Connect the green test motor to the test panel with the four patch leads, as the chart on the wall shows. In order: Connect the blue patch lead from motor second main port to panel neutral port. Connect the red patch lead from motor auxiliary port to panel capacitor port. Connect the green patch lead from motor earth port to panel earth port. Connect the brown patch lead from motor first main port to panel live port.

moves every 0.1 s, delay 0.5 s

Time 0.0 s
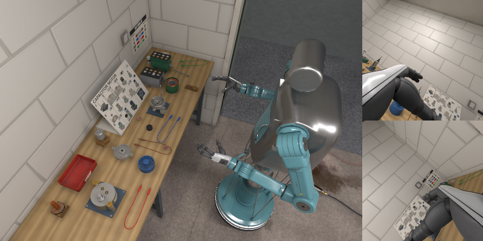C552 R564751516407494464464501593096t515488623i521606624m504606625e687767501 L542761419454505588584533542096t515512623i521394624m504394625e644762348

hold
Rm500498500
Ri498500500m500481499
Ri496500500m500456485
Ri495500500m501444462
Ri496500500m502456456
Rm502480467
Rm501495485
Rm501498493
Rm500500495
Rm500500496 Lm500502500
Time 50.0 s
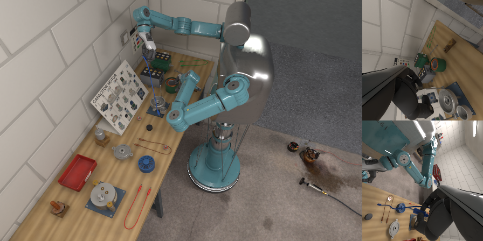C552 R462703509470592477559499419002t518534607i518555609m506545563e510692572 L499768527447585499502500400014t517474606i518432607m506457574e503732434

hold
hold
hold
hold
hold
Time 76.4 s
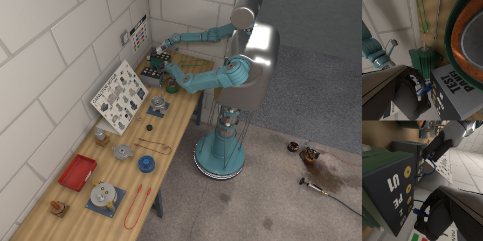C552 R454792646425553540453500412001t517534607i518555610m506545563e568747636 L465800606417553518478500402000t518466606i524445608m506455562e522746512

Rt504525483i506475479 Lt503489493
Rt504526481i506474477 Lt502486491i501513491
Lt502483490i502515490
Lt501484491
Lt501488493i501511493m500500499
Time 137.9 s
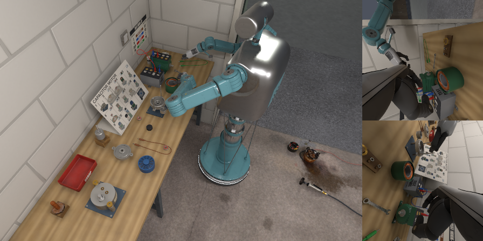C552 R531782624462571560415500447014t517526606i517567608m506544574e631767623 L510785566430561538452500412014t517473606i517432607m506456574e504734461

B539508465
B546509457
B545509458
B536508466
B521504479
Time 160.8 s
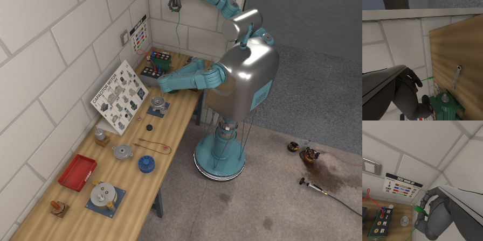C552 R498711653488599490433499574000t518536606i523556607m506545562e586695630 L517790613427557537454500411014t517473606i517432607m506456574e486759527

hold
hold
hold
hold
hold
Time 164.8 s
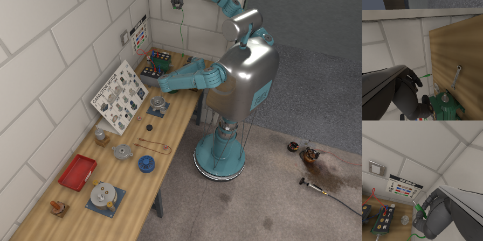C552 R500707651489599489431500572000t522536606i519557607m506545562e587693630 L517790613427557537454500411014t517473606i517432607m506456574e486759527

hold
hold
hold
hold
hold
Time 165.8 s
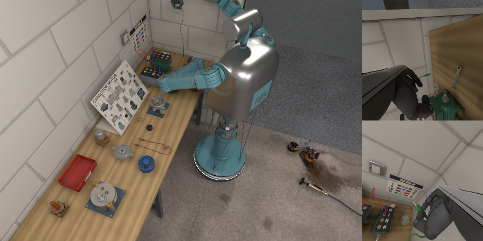C552 R500707651489599489431500572000t521536606i519557607m506545562e587693630 L517790613427557537454500411014t517473606i517432607m506456574e486759527

Rt499509496i502490494 L512515545499512500500
L504513547499511500500
L496510547499510499500
L489507540499508499500e507485522
L485504532499506500500
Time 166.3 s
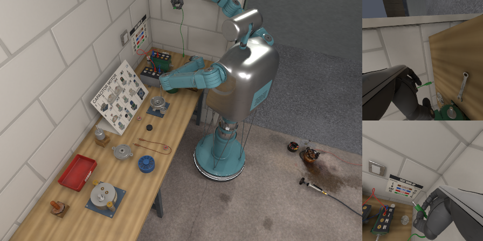C552 R500707651489599489431500572000t521536606i519557607m506545562e587693630 L524796628434558549439498421024t516481606i516426607m506456574e490759535

L486501522500504500500
L489500514
L494500507
hold
hold
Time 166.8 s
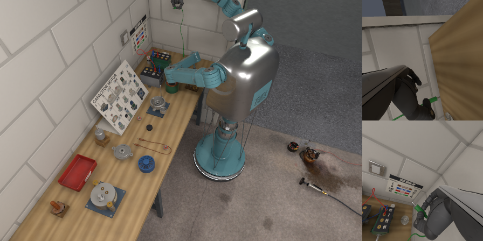C552 R500707651489599489431500572000t520536606i519557607m506545562e587693630 L522801651443559557428497431024t516481606i516426607m506456574e496754547

hold
L497503502
L493506506
L491508508
L491509509
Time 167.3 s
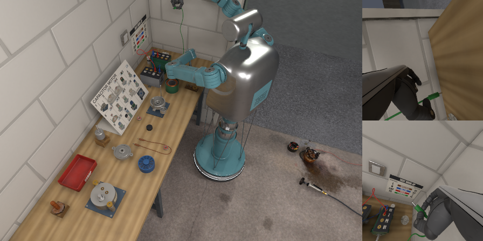C552 R500707651489599489431500572000t520536606i519557607m506545562e587693630 L519801655444559558426497432024t516481606i516426607m506456574e496752549

L492509509
L492508509t500498500i500503500
Rt499509495i502490493 L493506508t501496500i501505500
L495505506
L497502503i500504500
Li500503500
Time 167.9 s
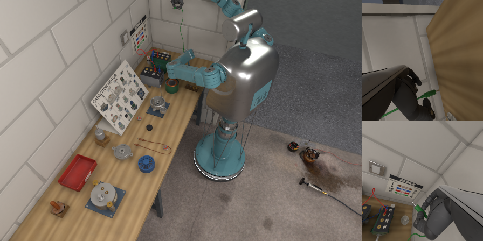C552 R500707651489599489431500572000t520536606i519557607m506545562e587693630 L515805659444559558426497432024t516481606i516426607m506456574e499753551

Lt500497500
Lt500497500i501504500
Lt500496500i501505500
Lt500496500
Li500505500
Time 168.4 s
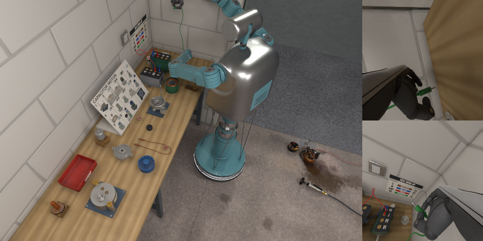C552 R500707651489599489431500572001t519536606i519557607m506545562e587693630 L513807661444559558426497432018t517477606i517431608m506456574e501753553

Lt500497500i500505500
Lt500497500i500505500
Lt501497500i501505500
Lt501497500i501505500
Lt500496500i500505500
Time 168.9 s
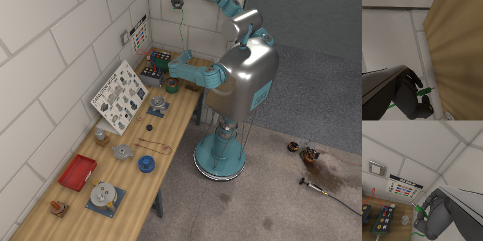C552 R500707651489599489431500572001t519536606i519557607m506545562e587693630 L513807661444559558426497432010t517472606i518437608m506456574e501753553

Lt500496500i500505500
Lt501492496i502508495m500500499
Lt502483489i504516488m500500497
Lt503477483i505521481
Lm500500497
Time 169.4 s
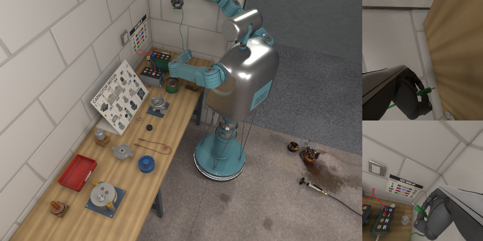C552 R500707651489599489431500572001t519536606i519557607m506545562e587693630 L513807661444559558426497432002t518468607i519444608m506456574e501753553

Lt503478486i505521484m500500497
Lt502482490i504518488m500500497
Lt501486492i503515491m500500497
Lt501488493i503513491m500500497
Lm500500497
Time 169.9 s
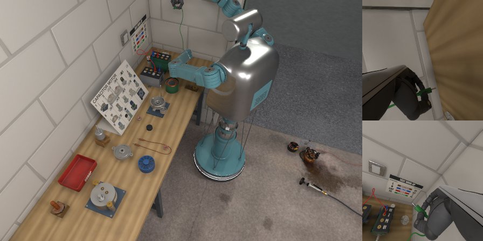C552 R500707651489599489431500572001t519536606i519557607m506545562e587693630 L513807661444559558426497432000t518466606i519445608m506456571e501753553

hold
Lm500500497
hold
Rt498509496
R498503499501497499500 L503497497500499499500m500499498
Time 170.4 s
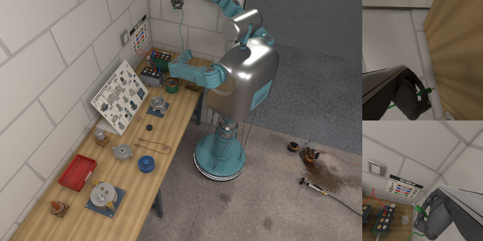C552 R500707651489599489431500572001t519536606i519557607m506545562e587693630 L513807661444559558426497432000t518466607i519445609m506456567e501753553

R495507498502492498500 L507492492501498498500
R492512497503487498500 L508486486503496497500
R490515496504484498500 L505480480505493496500
R490517496504482498500 L499477477505491497500
R490518495504481499500 L493478475504491498500t501486492i503515490
R490518495505481500500 L488481474503491499500t501484491i504517488
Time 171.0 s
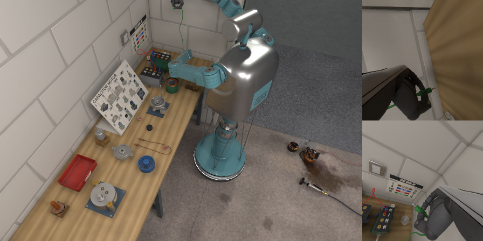C552 R500708650490599490429500570001t518536606i519557607m506545562e586694629 L514806660444559558427498432001t518466607i519445609m506456563e500754552

R490518496505481500500 L486484473502491499500t501481489i504519486e486500479
R490518496505482500500 L484486474502491500500t502479486i505521483e487498480
R489518495505482501500 L482488474501491500500t503477484i506523481
R490518495505482501500 L481490473500492501500t502478486i505521483
R490518496506482502500 L480491473500492501500t501482489i504518486m500499499
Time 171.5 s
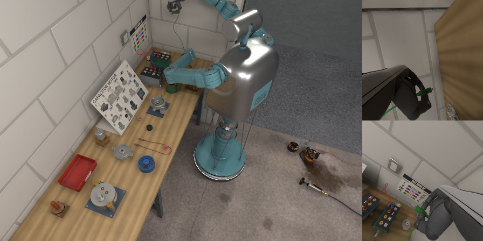C552 R494717648496600496409498542001t517536606i519557607m506545562e584700630 L513795647439558554438507422001t518466607i519445609m506455562e492758540

R490518496506482503500e497510501 L480492474500493501500t501486492i504515489m500499498
R490517495506482503500e500507500 L479493474500493501500t501488494i503513491m500499499
R491517496507483504500e500506502 L478493474499493502500
R490517495507483505500e500509503 L478494474499493502500m500500501
R490518496507483505500e499511501 L479496474499493502500
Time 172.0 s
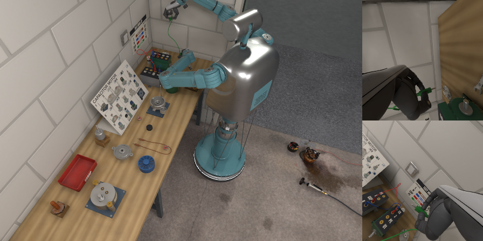C552 R489726646495600503401495512001t517536606i519557607m506545562e581706630 L504789634432557546449508414001t518466607i519445609m506455562e486757529

R490518497508483506500 L478496474499493501500
R490518497509484506500t501509496 L478496474498493501500
R491517496508484507500 L478496474498493502500
R491517496509485508500 L478496473498494502500e493489478
R491518497509485508500 L478496473498494502500
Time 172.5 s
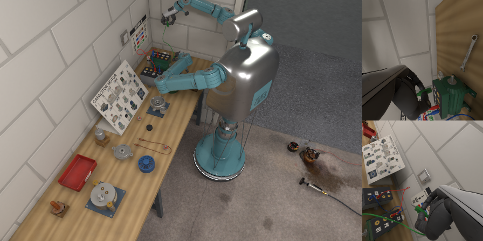C552 R484735644485598512403488479001t517536606i519557607m506545562e580710631 L492785620425555536460507408001t518466607i519445609m506454561e481755517

R491518497510486508500 L478494475498494502500
R491518497510487509500 L478493476498494502500
R491518497511487510500 L475492488498496501500
R492519497511488510500 L472492505
R492520498512489510500 L471496516500499500500
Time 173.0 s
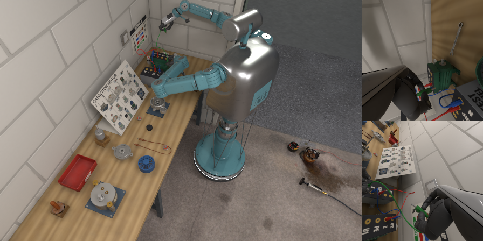C552 R478744643469593521415483450001t517536606i519557607m506545562e580719632 L480783605420554526471503404001t518466607i519445609m506454562e477750505

R493521499513490511500 L471500519
R494522499513491511500 L471505519i503514490m500501501
R495523499514491511500 L470508518t501485492i504516488
R496524500515492511500 L471511518t501483490i504518486
R497526501515494510500e508522502 L473513517t502480488i505520484e501500514
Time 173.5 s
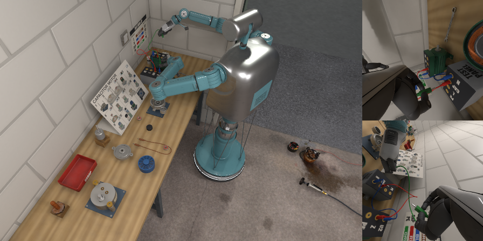C552 R472755641446579529434482427001t518536606i519557607m506545562e581729633 L465779601417553518478500402001t518466607i519445609m506454562e476746501

R498532501515495509500e507524499 L475517516t502478486i505522482
R499540501514496508500e506529494 L477521514t503474482i506524480
R500543501510498506500e504528491 L483524511
R500539500 L489522507
R500530500 L494518503t503476484i506523482
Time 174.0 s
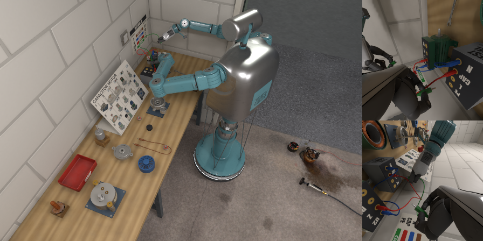C552 R469765641429560537448490415001t518536606i519557607m506545562e584742634 L451783610417553518479500402001t518466607i519445609m506455563e476747508

R500522499 L497514501t502479487i505520485m500499498
R500513500 L499508501t502483490i504517489
Lt501486492i503514491
Lm500500501
hold
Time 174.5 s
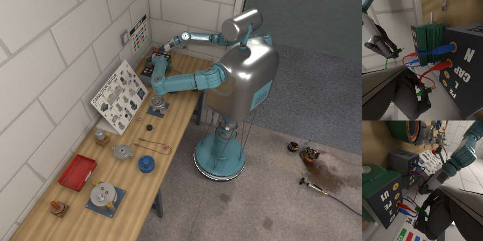C552 R468785642422545543452500412001t518536606i519557607m506545562e585754629 L442795616417553518479500402001t518466607i518445609m506455563e478751513

hold
hold
hold
hold
hold
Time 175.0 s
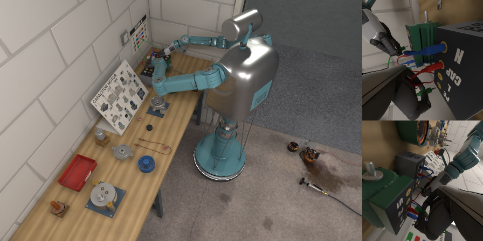C552 R468789642422546542452500412001t518536606i519557607m506545562e584755628 L442797616417553518478500402001t518466607i519445609m506454561e479752514

R500501499 L501501500
R501503499 L503502500
R501504499 L503504500
R501505500 L502504500
R500505500 L501504500
R500504500 L501503500
R500504499 L500503500
R501504499 L500504500
